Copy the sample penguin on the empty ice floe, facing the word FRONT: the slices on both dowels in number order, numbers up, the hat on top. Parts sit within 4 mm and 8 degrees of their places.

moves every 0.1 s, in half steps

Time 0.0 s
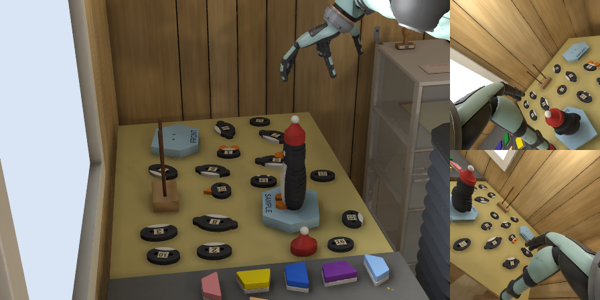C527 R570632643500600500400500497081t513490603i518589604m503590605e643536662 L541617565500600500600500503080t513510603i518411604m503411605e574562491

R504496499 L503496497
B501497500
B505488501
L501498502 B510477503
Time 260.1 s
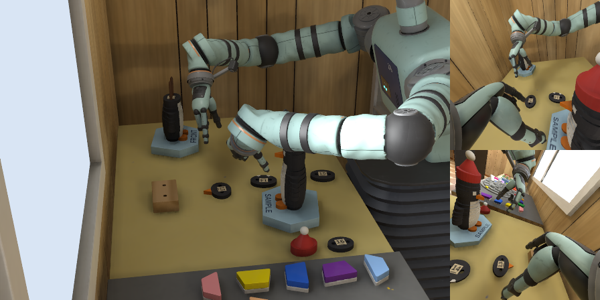C527 R489669600526596493473500404055t512493604i513586605m506536562e525645682 L511664557536587535570500428044t513500604i513423605m505464562e573617488

R521596448502442514500
R519592456500450512500
R517580466500460510500
R510556480500474508500
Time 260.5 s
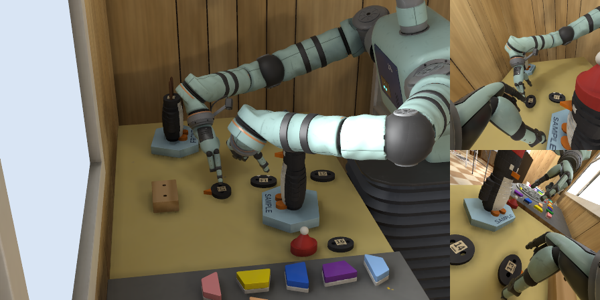C527 R492690590520598502511500401055t512493604i513586605m506536562e527653666 L511664557536587535570500428044t513500604i513423605m505464562e573617488

R506532492500488506500
R504514498
hold
hold
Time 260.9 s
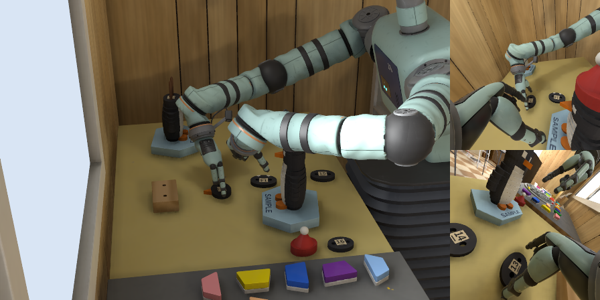C527 R492695589517598503516500401055t512493604i513586605m506536562e528654663 L511664557536587535570500428044t513500604i513423605m505464562e573617488

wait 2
R502496504
hold
R502496504
hold
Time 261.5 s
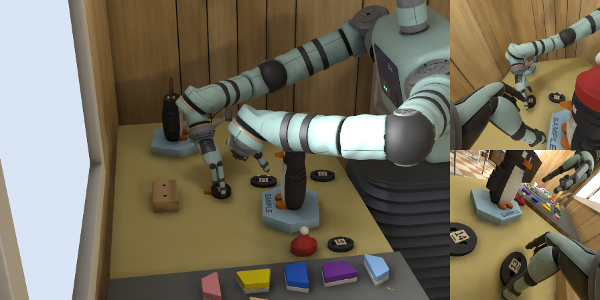C527 R492695589517598503516500401055t512493604i513586605m506536562e528654663 L511664557536587535570500428044t513500604i513423605m505464562e573617488

hold
R504510504
R504520504
R504516504
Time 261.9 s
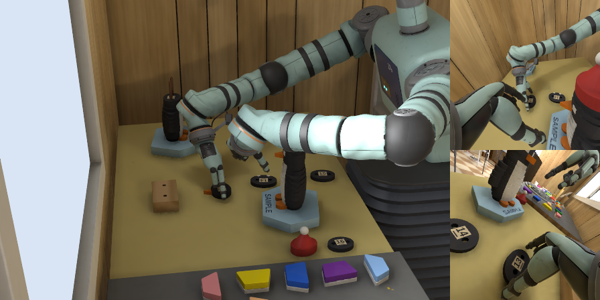C527 R493698589517598503516500401055t512493604i513586605m506536562e529656663 L511664557536587535570500428044t513500604i513423605m505464562e573617488

R504506502
R502500502
hold
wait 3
Rt500505500i499494500
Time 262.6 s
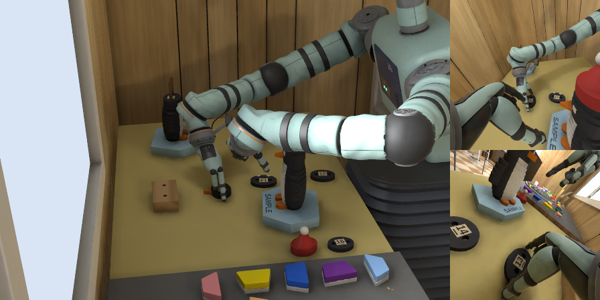C527 R492699589517598503516500401054t512494604i513585605m506536562e529656663 L511664557536587535570500428044t513500604i513423605m505464562e573617488

Rt500511500i499489500
Rt500508500i500492500
Rt500504500
Rt501507501i501493501m500500498
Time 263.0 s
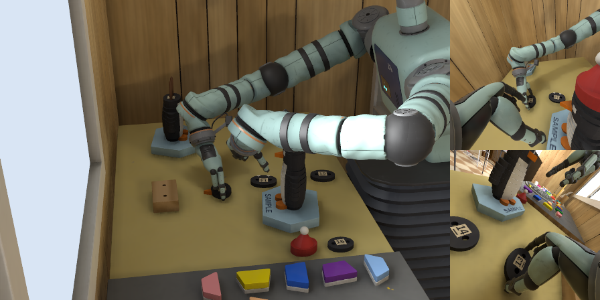C527 R492699589517598503516500401043t512501605i513577605m506536562e529656663 L511664557536587535570500428044t513500604i513423605m505464562e573617488

Rt501510501i501490501m500500497
hold
Rt500511500i500490500m500500497
Rm500500497
hold
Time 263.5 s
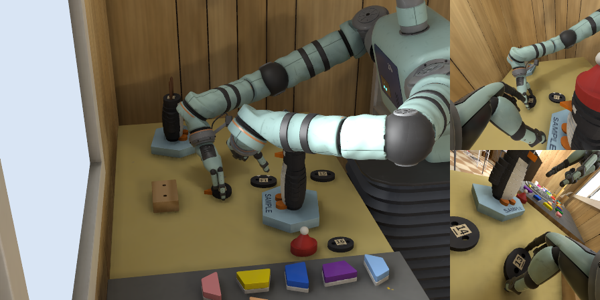C527 R492699589517598503516500401041t513502605i513576606m506536558e529656663 L511664557536587535570500428044t513500604i513423605m505464562e573617488

Rm500500497
hold
R504494502
R502482504498502500500m500500498
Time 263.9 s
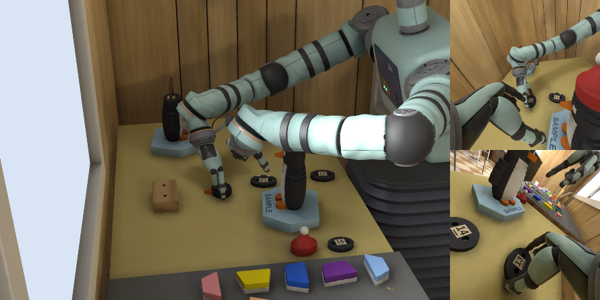C527 R493698589517598503516500401041t513502605i512576605m506536555e529656663 L511664557536587535570500428044t513500604i513423605m505464562e573617488

R500464506500506500500
R498454510500516500500
R496456516500530500500m500501499
R491468524500544500500
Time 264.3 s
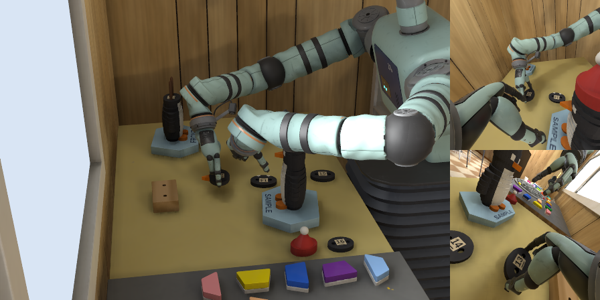C527 R491690591517599500499501400041t513502605i512576605m506537553e528654669 L511664557536587535570500428044t513500604i513423605m505464562e573617488

R487480530498554500500
R485490534498558500500
R483496534500560500500
R485498532500562498500
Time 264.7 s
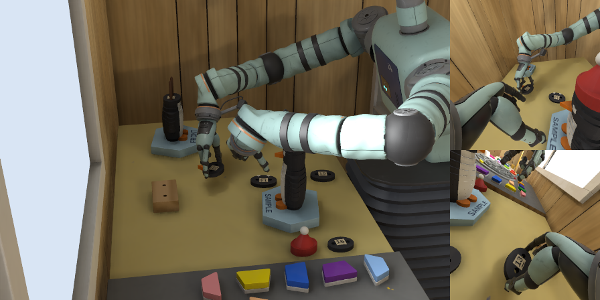C527 R487688598515599493455500411042t513502605i512576605m506537553e529655683 L511664557536587535570500428044t513500604i513423605m505464562e573617488

R485496532498562500500
R485498532500560500500e509510530
R487498532500560500500
R487498532500562500500
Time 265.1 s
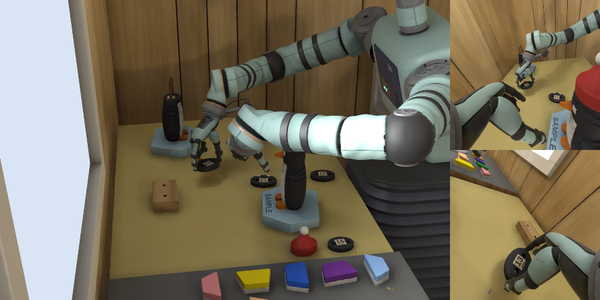C527 R484689605511598486420500440042t513502605i512576605m506537553e531657690 L511664557536587535570500428044t513500604i513423605m505464562e573617488

R485496530500562500500
R485496530500562500500
R485496530500562500500
R485498532500562500500
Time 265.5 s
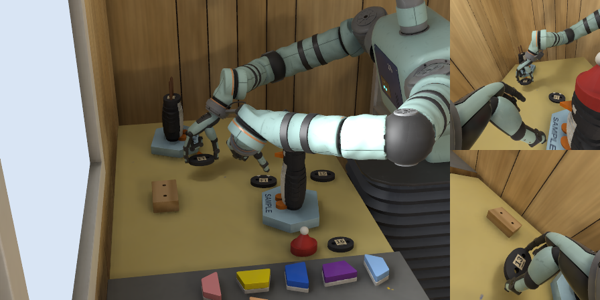C527 R480688611503598482401500484042t513502605i512576605m506537553e531657691 L511664557536587535570500428044t513500604i513423605m505464562e573617488

R487500532502562500500
R487506530502558500500
R489514526502554500500
R492526520502544500500
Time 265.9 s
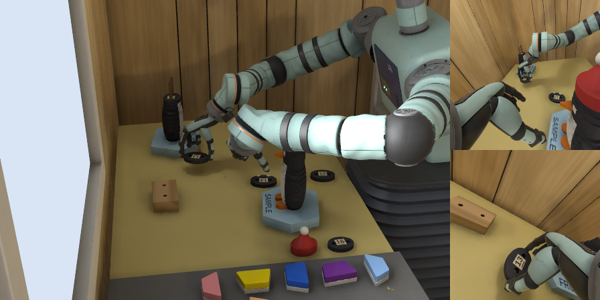C527 R477691617495598483403500526042t513502605i512576605m506537553e531659688 L511664557536587535570500428044t513500604i513423605m505464562e573617488

R496538514500528500500
R500538508500514500500
R502526504
R502514502
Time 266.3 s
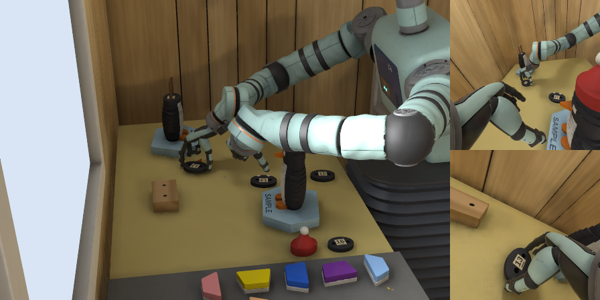C527 R476698619494598484406500535042t513502605i512576605m506537553e533663685 L511664557536587535570500428044t513500604i513423605m505464562e573617488

R502504502
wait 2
R502498502t500508500i501492500
Rt500503500i500497500
Rt500499500i500501500
Rt500499500i500501500
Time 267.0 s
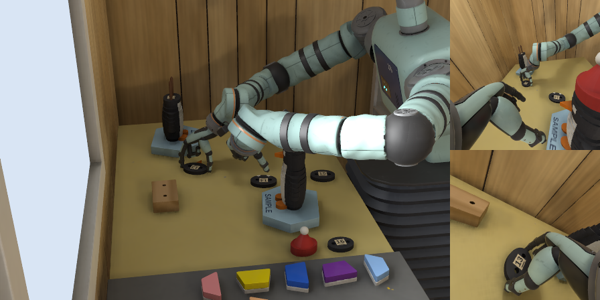C527 R476699619494598484406500535043t513501605i512577605m506537553e533664685 L511664557536587535570500428044t513500604i513423605m505464562e573617488

R502492502t500498500i500502500
R502484502t500498500i500502500
R502466502t500494500i500506500m500500501
R502450502i500506500m500499505
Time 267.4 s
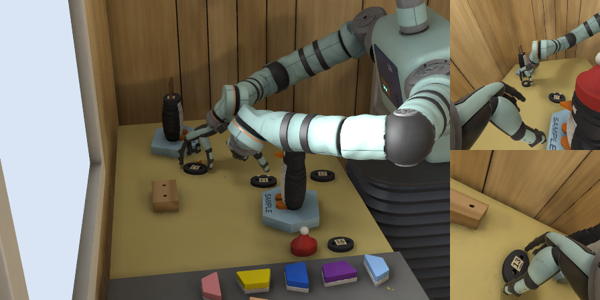C527 R476696619494598484406500535049t513498605i512581605m506537553e533663685 L511664557536587535570500428044t513500604i513423605m505464562e573617488

R502450502496492502500t500496500m500500505
R502460502490482502500m500500505
R502476504482470502500m500500505
R500492506476460503500e517500560
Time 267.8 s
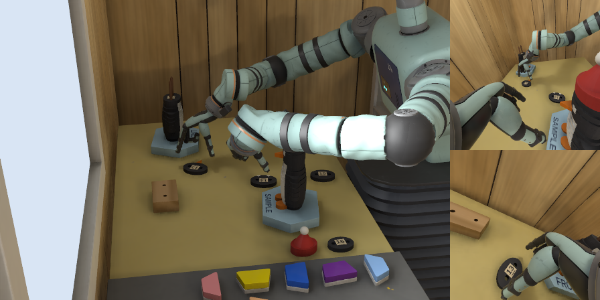C527 R476688618495597476403501522054t513494605i512585605m506537559e533660691 L511664557536587535570500428044t513500604i513423605m505464562e573617488

R500502508472452503500e523504563
R500504506470450501500m499500501
R498504506470454497500
R498504506474456495500m500500501
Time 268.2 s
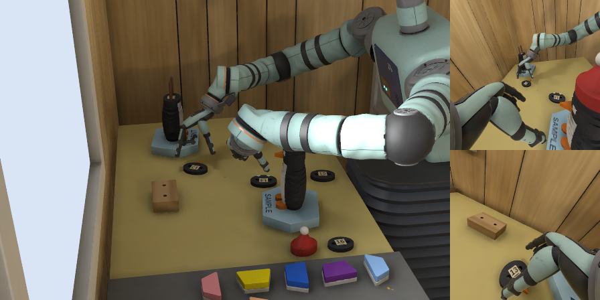C527 R476689619507590457401501487054t513494605i512585605m505537562e537661703 L511664557536587535570500428044t513500604i513423605m505464562e573617488

R498502504476460495500
R498504504476464493500
R498512504478466494500
R498520504482472494500
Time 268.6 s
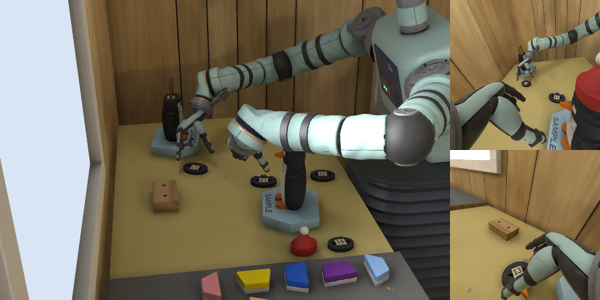C527 R476690619524581447409500459054t513494605i512585605m505537562e539662704 L511664557536587535570500428044t513500604i513423605m505464562e573617488

R500522502490482496500
R502522500496490498500
R502514500
hold
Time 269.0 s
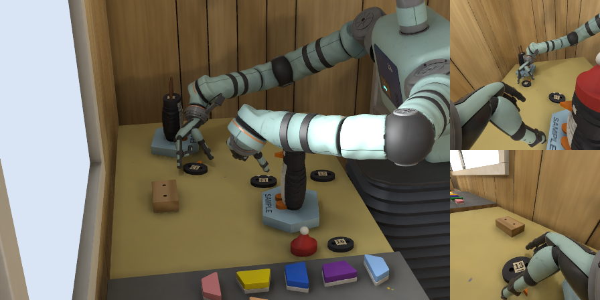C527 R476695619531578445413500451054t513494605i512585605m505537562e539665701 L511664557536587535570500428044t513500604i513423605m505464562e573617488

hold
hold
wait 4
R502510500t500505500i500495500
R500522498t500511500i500489500
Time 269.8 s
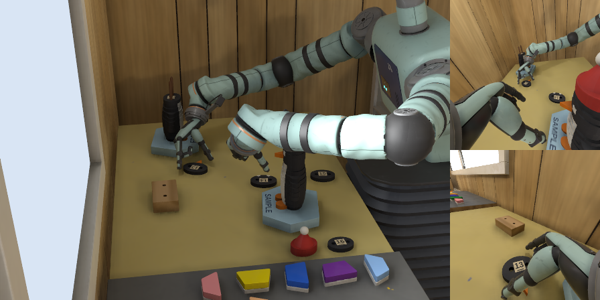C527 R476696619531578446413500451052t513495605i512583606m505537562e539665701 L511664557536587535570500428044t513500604i513423605m505464562e573617488

R500518498t500511500i500489500
R502506500t500509500i500490500
Rt500504500i500496500
Rt500503500i500496500
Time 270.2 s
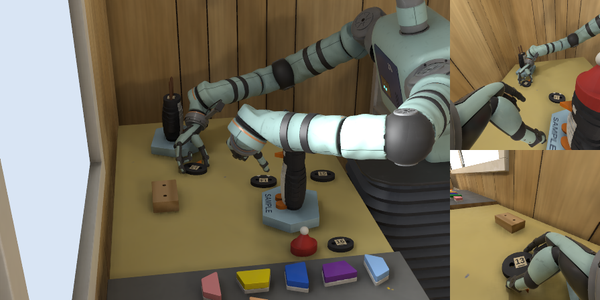C527 R475699619531578445413500451036t513506605i513572606m505537562e540667700 L511664557536587535570500428044t513500604i513423605m505464562e573617488

Rt500499500i500499500
Rt500504500i500495500m500500499
Rt500508500i501491500m500500497
Rt500510499i501490499
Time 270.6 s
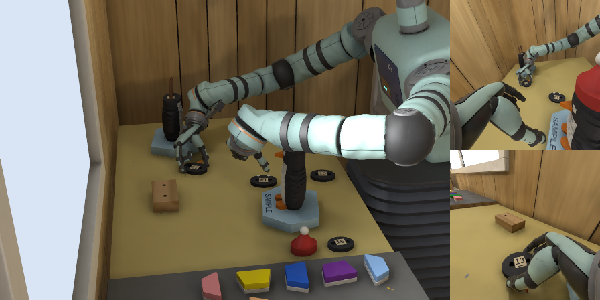C527 R475699619531578445413500451034t513507605i513570606m505537561e540667700 L511664557536587535570500428044t513500604i513423605m505464562e573617489

Rt500510499i501489499m500500497
R502494502500502500500t500511499i500489499m500500497
R500474502t500512499i500489499
R498448504500504500500m500500497
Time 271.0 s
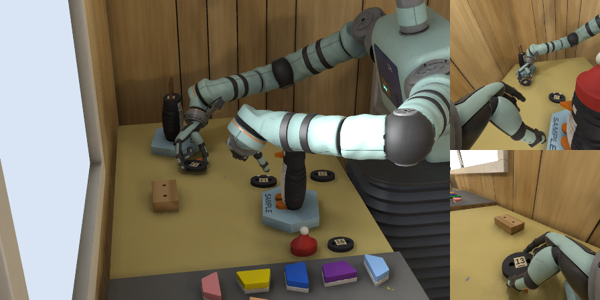C527 R475696619530578445412500452033t513508605i513570605m506537557e539666701 L511664557536587535570500428044t513500604i513423605m505464562e573617488

R492420514500514500500
R484400522498524500500
R473392531498534500500m500500498
R467390539500542500500
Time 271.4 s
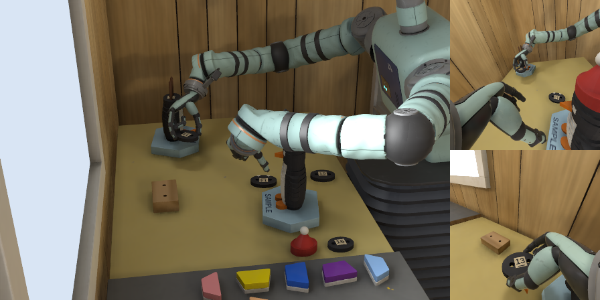C527 R470675624518578440404500472033t513508605i512570605m506537555e537656707 L511664557536587535570500428044t513500604i513423605m505464562e573617488

R461394543500550500500
R459398545500554500500m500501498
R457404547500556500500
R455412549500560500500
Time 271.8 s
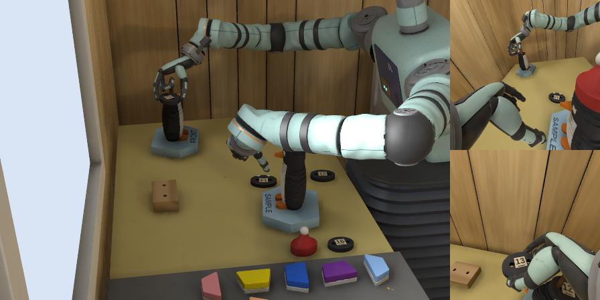C527 R459653634492578438401500513033t513508605i512570605m506538553e535642712 L511664557536587535570500428044t513500604i513423605m505464562e573617488

R453422549500562500500
R455434549500562500500
R461450545500556500500
R469468541502548500500
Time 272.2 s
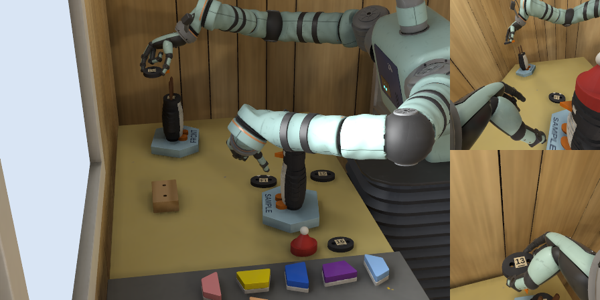C527 R449641645467578446415501553033t513508605i512570605m506538553e532632709 L511664557536587535570500428044t513500604i513423605m505464562e573617488

R485488532502532502500
R502502522500518502500
R506504512500508500500
hold
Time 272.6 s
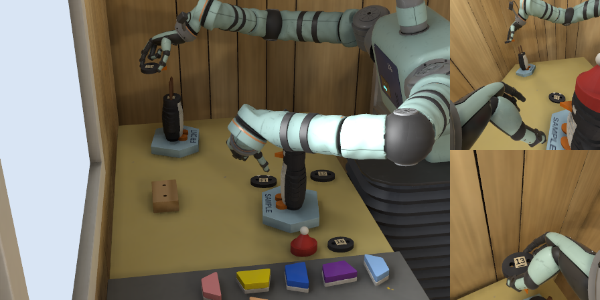C527 R448640649460577451423500563033t513508605i512570605m506538553e531631709 L511664558536587535570500428044t513500604i513423605m505464562e573617488

hold
hold
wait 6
R512504508t499512499
R524508515
